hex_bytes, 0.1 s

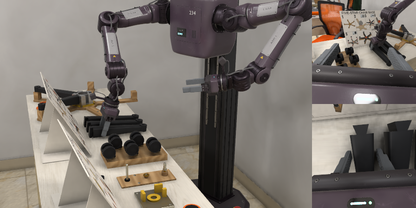R -241 712 1794, -31 95 -10, -31 0 95, 55. L 123 456 1626, -97 15 17, 17 2 98, 110. Base. Camera 735, 0 31 95, 100 0 0

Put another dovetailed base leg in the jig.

8008008008008008007FA800800800800800800000800800800
